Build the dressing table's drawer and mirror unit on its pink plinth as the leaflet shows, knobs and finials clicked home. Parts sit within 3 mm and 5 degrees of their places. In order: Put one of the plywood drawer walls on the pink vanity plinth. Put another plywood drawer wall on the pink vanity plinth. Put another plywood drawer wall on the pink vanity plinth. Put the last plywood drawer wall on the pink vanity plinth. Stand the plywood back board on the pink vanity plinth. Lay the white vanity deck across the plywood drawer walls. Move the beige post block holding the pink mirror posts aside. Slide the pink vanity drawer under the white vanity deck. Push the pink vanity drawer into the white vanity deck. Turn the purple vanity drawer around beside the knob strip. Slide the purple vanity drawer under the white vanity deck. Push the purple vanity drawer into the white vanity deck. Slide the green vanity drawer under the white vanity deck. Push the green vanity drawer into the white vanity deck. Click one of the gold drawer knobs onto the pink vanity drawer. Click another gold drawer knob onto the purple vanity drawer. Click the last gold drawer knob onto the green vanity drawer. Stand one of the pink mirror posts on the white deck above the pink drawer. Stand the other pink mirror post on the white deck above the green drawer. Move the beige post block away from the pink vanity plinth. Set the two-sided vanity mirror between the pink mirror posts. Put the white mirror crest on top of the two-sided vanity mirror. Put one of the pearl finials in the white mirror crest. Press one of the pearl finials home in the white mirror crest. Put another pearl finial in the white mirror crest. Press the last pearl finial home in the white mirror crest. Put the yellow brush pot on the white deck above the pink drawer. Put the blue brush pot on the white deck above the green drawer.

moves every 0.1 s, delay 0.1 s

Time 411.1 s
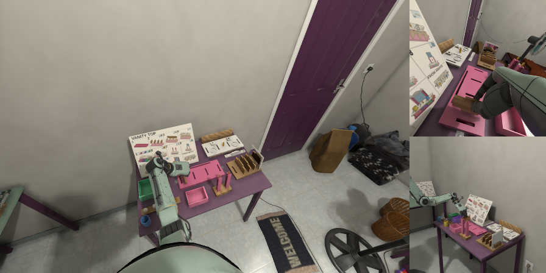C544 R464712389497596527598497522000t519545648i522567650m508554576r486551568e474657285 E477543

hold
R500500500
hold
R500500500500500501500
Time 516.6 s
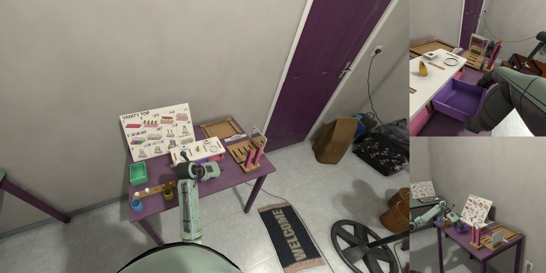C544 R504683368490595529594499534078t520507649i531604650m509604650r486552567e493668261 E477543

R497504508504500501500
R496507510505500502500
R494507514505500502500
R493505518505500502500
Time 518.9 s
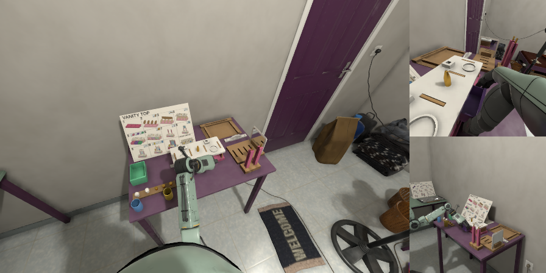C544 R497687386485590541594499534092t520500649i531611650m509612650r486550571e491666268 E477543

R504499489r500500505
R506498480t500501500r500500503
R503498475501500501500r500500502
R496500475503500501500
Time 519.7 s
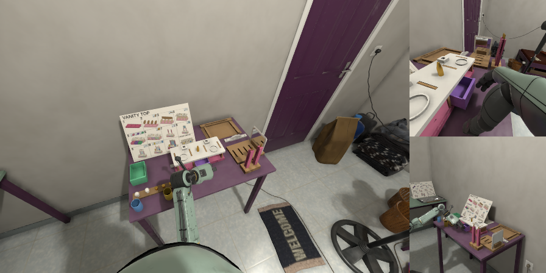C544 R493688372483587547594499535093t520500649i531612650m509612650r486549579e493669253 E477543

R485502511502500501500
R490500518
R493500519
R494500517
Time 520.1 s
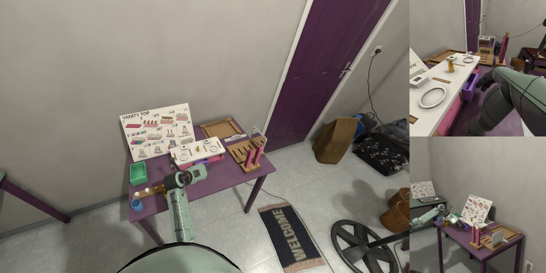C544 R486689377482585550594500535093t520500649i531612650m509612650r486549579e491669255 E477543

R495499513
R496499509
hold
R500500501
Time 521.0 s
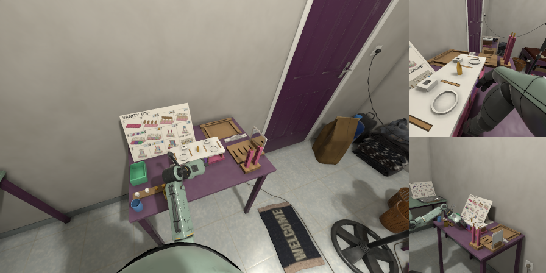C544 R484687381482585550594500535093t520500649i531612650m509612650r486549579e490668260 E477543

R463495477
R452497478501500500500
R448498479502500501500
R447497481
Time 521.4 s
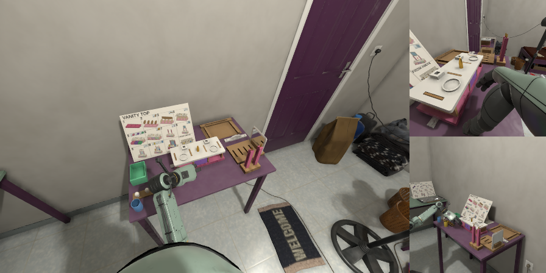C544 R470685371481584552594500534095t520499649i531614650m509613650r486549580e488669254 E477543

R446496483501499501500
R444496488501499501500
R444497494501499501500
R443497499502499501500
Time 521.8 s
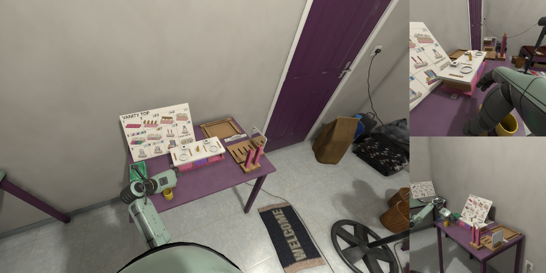C544 R446683363481582554594499535095t520499649i531614650m509613650r486549580e482668256 E477543

R443496503
R445496505501500502500
R449496506501500502500
R458497505501499501500
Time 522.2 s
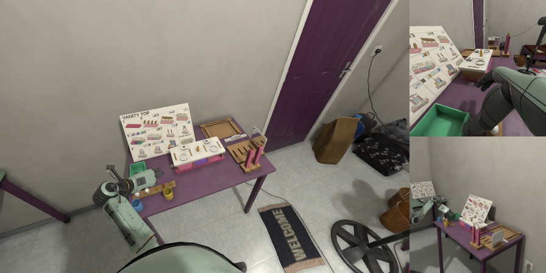C544 R422681364480580557594499534095t520499649i531614650m509613650r486549580e468663264 E477543

R470498504501499501500
R485498502
R495498500
R500500500
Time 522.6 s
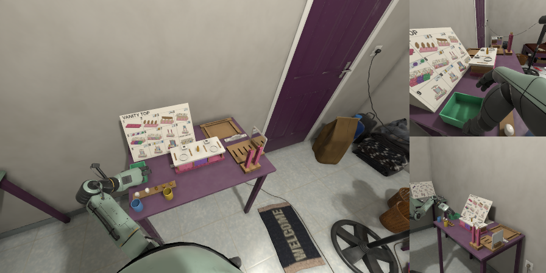C544 R408680366479579558594499535095t520499649i531614650m509613650r486549580e458659268 E477543

hold
hold
hold
R500506500
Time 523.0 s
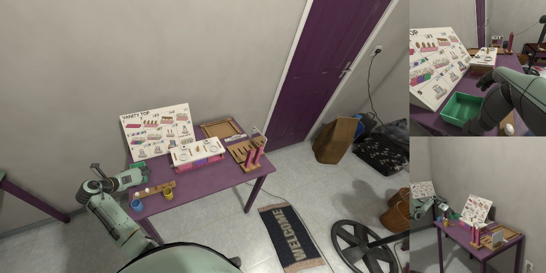C544 R408680366479579558594500535095t520499649i531614650m509613650r486549580e458659268 E477543

R499513500
R499518500
R500520500
R500519500
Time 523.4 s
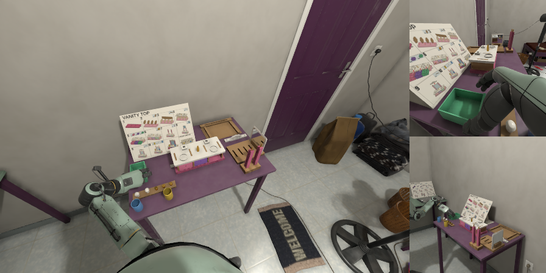C544 R407686366479579558594500535095t520499649i531614650m509613650r486549580e459659268 E477543

R500516499t500502500i500499500m500499500
R500509499t500505500i500496500m500495500
R500503500t500508500i500492500m500492500
Rt500510500i500490500m500490500
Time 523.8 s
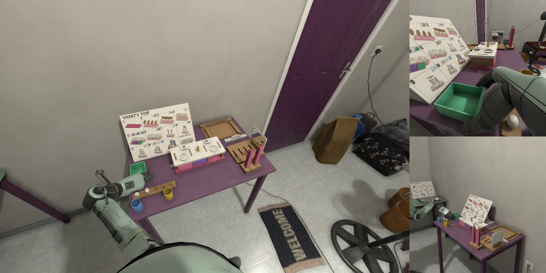C544 R407692366478579558594500535088t520503649i531611650m509610650r486549580e460660267 E477543

Rt500505500i500496500m500495500
R500500500t500501500i500501500m499500500
Rt500508500i500498500m499497499r500500499
Rt500516500i500494500m500493499r500500496
Rt501520499i499491500m500490499
Rr500500496
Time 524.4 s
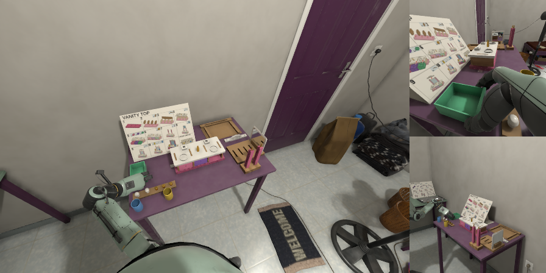C544 R407692366478579558594500535079t520508649i531606650m508605650r486549578e460660267 E477543

Rt501520499i499489500m500488499r500500497
R500498500r500500497
R500490500r500501497
R501480500
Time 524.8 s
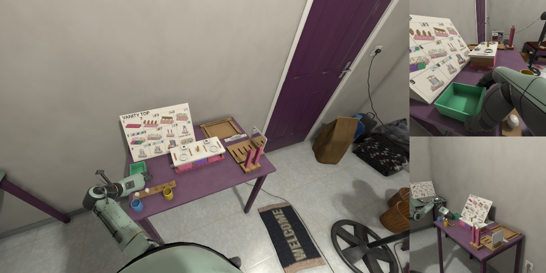C544 R407692366479579558594500535078t520508649i530605650m508605650r486549573e460660267 E477543

R506469497m500489499r500501497
R513462493
R527467486499500500500r500501497
R540478479499500499500
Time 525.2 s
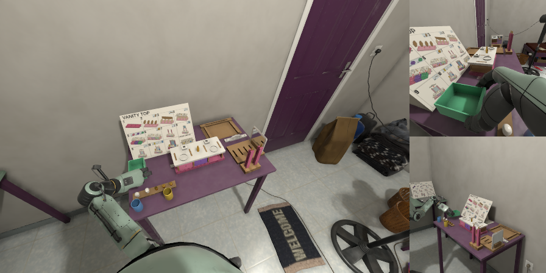C544 R410679364478579558594500535078t520508649i530605650m508605650r486550570e461660267 E477543

R547489475499500499500
R549495475499500499500
R549498475499501499500
R549499475498501499500
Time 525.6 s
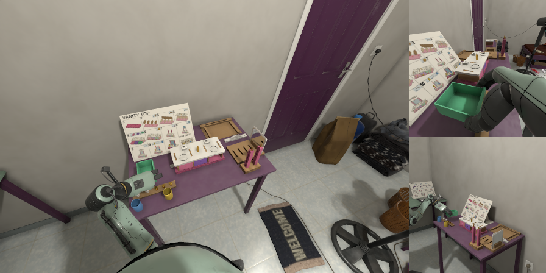C544 R429673354478580556593500536078t520508649i530605650m508605650r486551568e474666258 E477543

R551499477
R553498480499500499500
R555498486498501498500
R555498493
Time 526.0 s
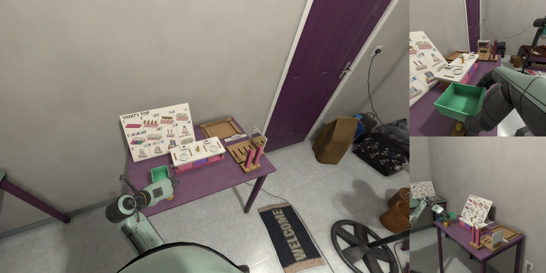C544 R452672344478581554593501536078t520508649i530605650m508605650r486551568e489670246 E477543

R553498500499501499500
R552497505499500499500
R549497511499500498500
R546497516499501498500
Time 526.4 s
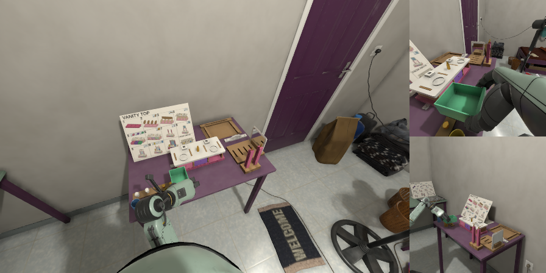C544 R475671343479583552593501536078t520508649i530605650m508605650r486551568e498670236 E477543

R544497521499501499500
R543497526499501499500
R544498529
R544498532499501498500
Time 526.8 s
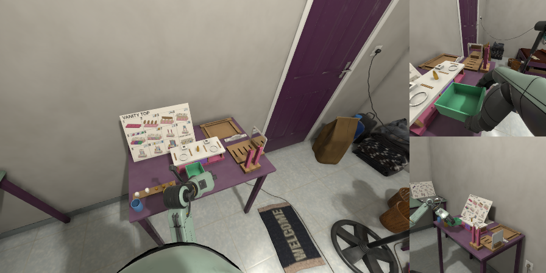C544 R495670352480585549593501536078t520508649i530605650m508605650r486551568e496670239 E477543

R545497533
R545498534499501499500
R542507532499501499500
R535521526
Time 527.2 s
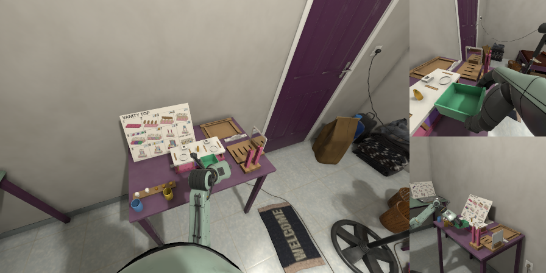C544 R515669366481586547593501536078t520508649i530605650m508605650r486551568e496669253 E477543

R525530518500501499500
R512530509
R504523503
R500512501
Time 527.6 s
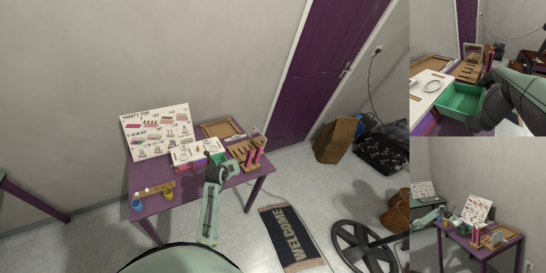C544 R526680374481587546593501536078t520508649i530605650m508605650r486551568e498669256 E477543

hold
hold
Rt500520499r500501499
hold
R500500501501500500500
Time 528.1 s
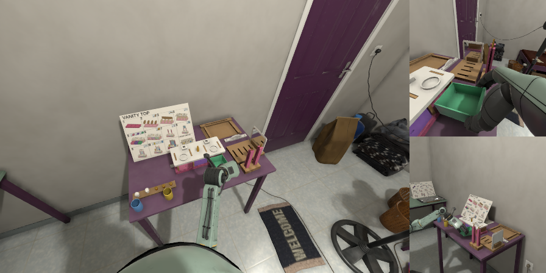C544 R526683374482586547594500535078t520508649i530605650m508605650r486551568e498669255 E477543

R499500503
R498499504
R498498506
R498500507501500500500
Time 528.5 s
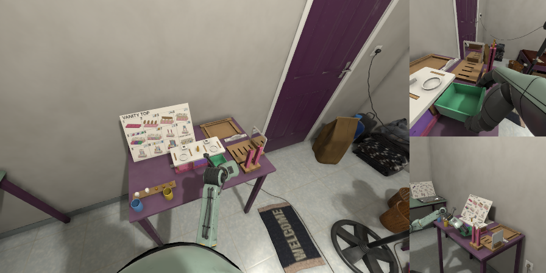C544 R526683376482586548594500535078t519508649i530605650m508605650r486552567e498669256 E477543

R497502508503500501500
R496505509505500502500
R495507511506500502500
R494506515505500501500
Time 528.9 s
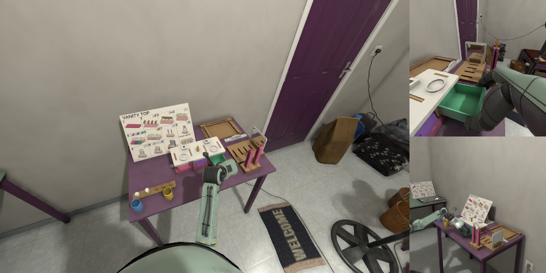C544 R525684379481584551594500535078t519508649i530605650m508605650r486552567e498669256 E477543

R493505519504500501500
R492504521503500501500
R493503520503500501500
R493503519503500501500
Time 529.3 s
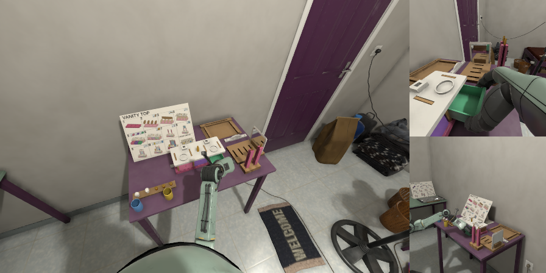C544 R521686388479580556594500535078t519508649i530605650m508605650r486552567e498668260 E477543

R494502515503500501500
R497501507
hold
hold
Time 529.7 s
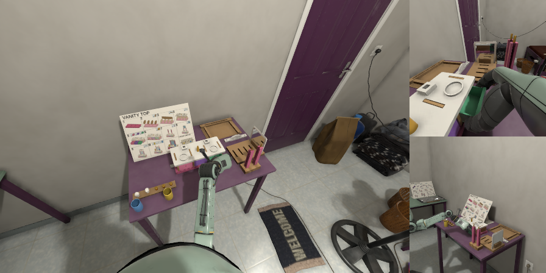C544 R519687394478578559594500535078t519508649i530605650m508605650r486552567e497667263 E477543

Rt501516499i500492500m500491499
Rt500506500i500497500m500497500
Rt500499500i500501500m500501500
hold
Ri500501500m500501500
Rt500499500i500501500m500501500
Rt500498500i500503500m500503500
Rt500493500i500506500m500506500r500499503
Rt500494500m500505500r500498506
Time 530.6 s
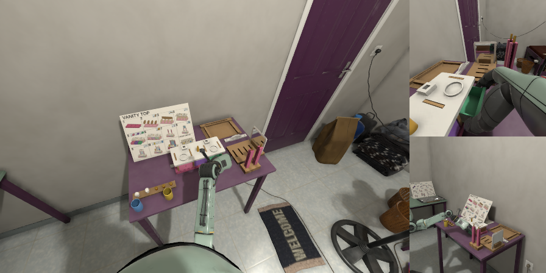C544 R519687394478578559594500535083t519505649i531608650m508608650r486552567e497668263 E477543

Rt500497500i500502500r500499506
R500500499r500499507
R504499490r500499506
R507498480r500498505
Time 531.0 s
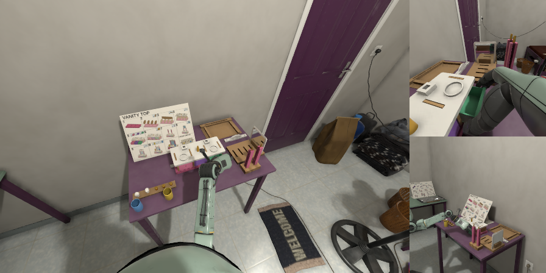C544 R519687394478578559594499535093t519500649i531612650m508612650r486550574e497668263 E477543

R503499475r500499503
R497500475
R486503480499500500500
R477505487
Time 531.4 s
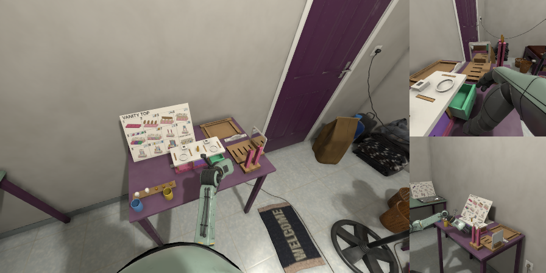C544 R520687384478578559594499535093t519500649i531612650m508612650r486548579e497669254 E477543

R475506495499500500500
R478504501
R484502510
R489501518
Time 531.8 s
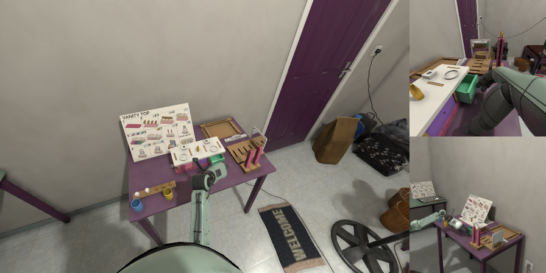C544 R511689381479579558594500535093t519500649i531612650m508612650r486548580e495670251 E477543

R493500519
R494500517
R495500513
R496499510
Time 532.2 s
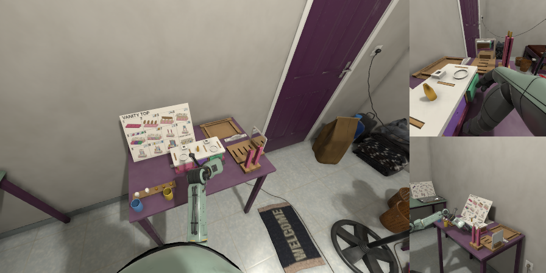C544 R507689388478579558594500535093t519500649i531612650m508612650r486548580e495669258 E477543

R498500505
hold
hold
R502497495
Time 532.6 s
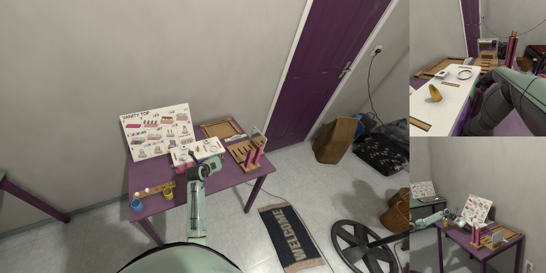C544 R506689391478579558594500535093t519500649i531612650m508612650r486548580e494668261 E477543

R503495490
R504495488
R504495489
R503497494
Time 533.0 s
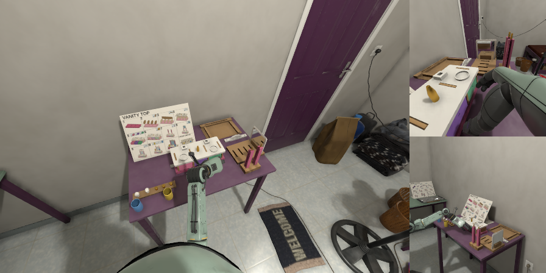C544 R507687387478579558594500535093t519500649i531612650m508612650r486548580e495669258 E477543

hold
R500500500
hold
hold
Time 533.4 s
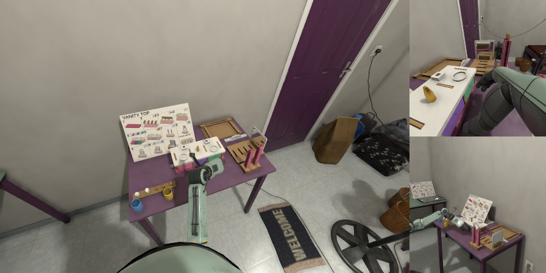C544 R507686386478579558594500535093t519500649i531612650m508612650r486548580e495669256 E477543

Rt500499500i498502500m499493499
Rt500495500i495507500m498468489
Rt500490500i492509500m498451468
Rt500489499i492508499m500454453
Ri494505498m503475455
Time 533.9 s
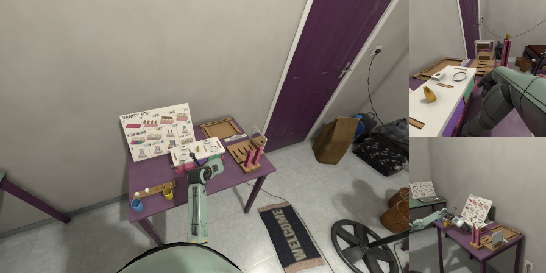C544 R507686386478579558594500535086t519494649i525620650m505578636r486548580e495669256 E477543

Rt501497499
Ri499502499
Rm500499497
hold
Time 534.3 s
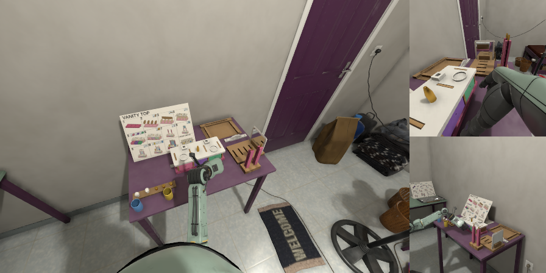C544 R507686386478579558594500535080t520487647i520620650m508553591r486548580e495669256 E477543

Rm500500499
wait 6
R496490498499499498500t500507501i500499500
R491480496497497496500t500510501i500495500
R484483494495494492500t500512501i500493500
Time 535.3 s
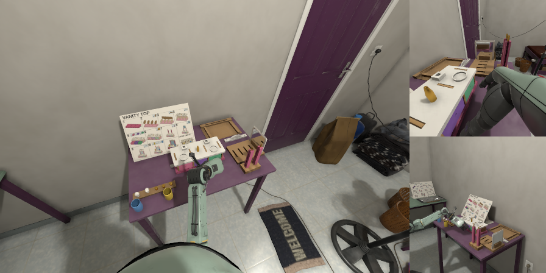C544 R507685385479579557593499536078t520489648i520620650m508552590r486548580e495669257 E477543

R479492493494492489500t500511500i500494499
R476497492493491488500t500510500
R476498492493491489500t500510500i500495499
R476499491493491489500t500511500i500493500
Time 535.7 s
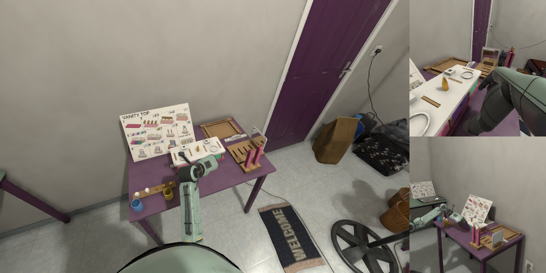C544 R499680382486587548588489546058t520504649i520610650m508552590r486548580e493669258 E477543

R476499491493491488500t500511500i500490500
R476499491494491488500t500511500i500490500
R476500491493491489500t500510500i500489500
R476500491493491489500t500509500i500490500
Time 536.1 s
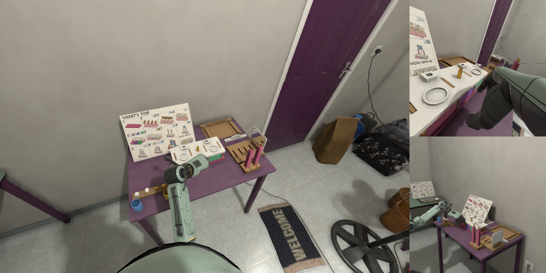C544 R488680377497592538578478559039t520517649i520599650m508552590r486548580e490669258 E477543

R476500492493491489500t500509500i500489500
R476500492493491489500t500509500i500489500
R476500491493491489500t500498500i500498500
R476500491493491489500t500504499i500493499m500500499r500500499
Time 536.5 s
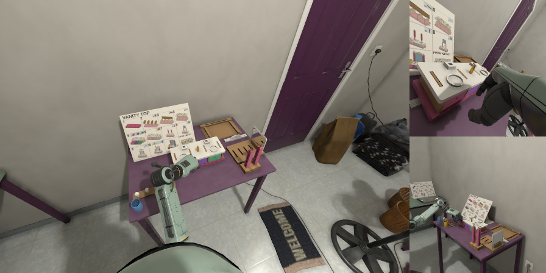C544 R478680373509595529564473571021t520529649i520585650m508552590r486548580e487668259 E477543

R476500491493491488500t499500500i500497500m499500500r500500501
R476501490493491488500t500503500i500496500
R476500491493491489500t500500501i500500501m500500501r500500501
R476500491493491489500t501507499i501492498m500500499r500500498
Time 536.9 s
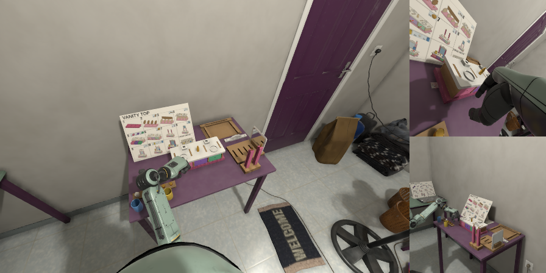C544 R468680368524595521548470582017t519530648i520581650m507552589r486548580e483667260 E477543

R476500491493491489500t500501500i500498500m500500501r500500499
R476501490493491489500t500501500
R476501491493491489500m500500501r500500501
R476501491493491489500i500501500
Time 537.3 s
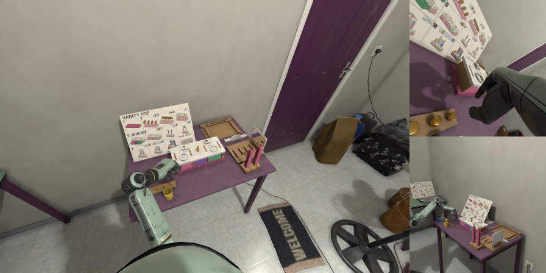C544 R458680364538591515531472591013t520533649i521578650m508552590r486548579e479667262 E477543

R476501490493491489500
R476500490494491489500
R476500490494492488500
R476502490493492488500
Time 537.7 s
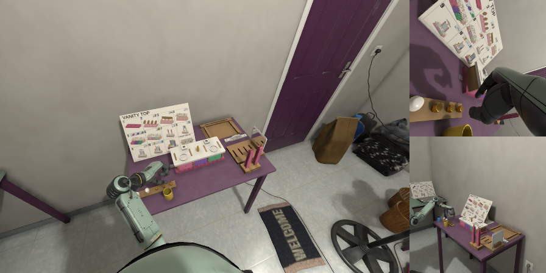C544 R448680359552585513513477596014t520533649i521579650m508552590r486548580e474665263 E477543

R476502490493491489500
R477505490493491489500
R478510491493492490500
R484517493495494493500
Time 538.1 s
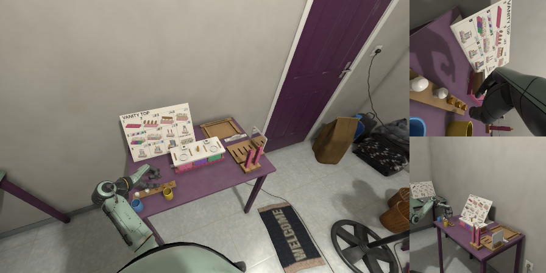C544 R438681355565575513497486599014t520533649i521579650m508552590r486548580e468663264 E477543

R492520496498497496500
R498513499
R500504500
hold
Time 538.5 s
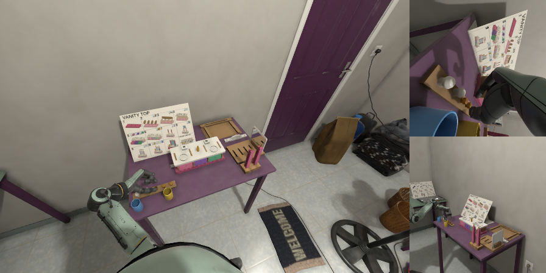C544 R434687353570570513490491599014t520533649i521579650m508552590r486548580e466663263 E477543

hold
R499506501499500501500
R499512501
R500514501
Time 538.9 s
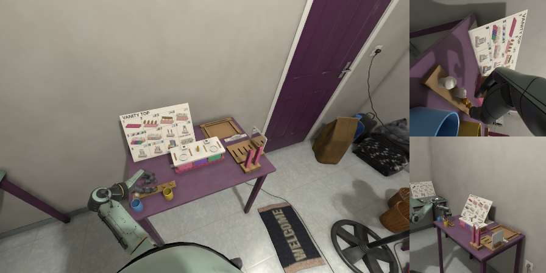C544 R433689353570571513491491599014t520533649i521579650m508552590r486548580e466663263 E477543

R500514500t500502500i500498500
R500510500t499505500i500495500
R500504500i500495500
Rt500505500i501494500
